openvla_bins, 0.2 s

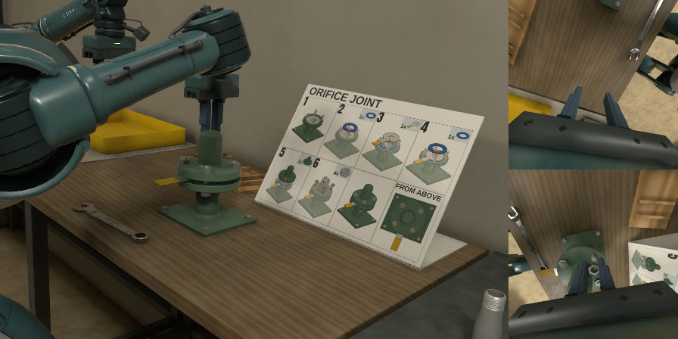R -91 -78 1122, -6 96 27, 69 -15 70, 18. L -322 -175 1203, -7 96 28, -61 18 -77, 40. Base. Camera 412, 8 -96 -28

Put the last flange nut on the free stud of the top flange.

126 135 132 128 128 128 27 128 128 128 128 128 128 94 128 128 128
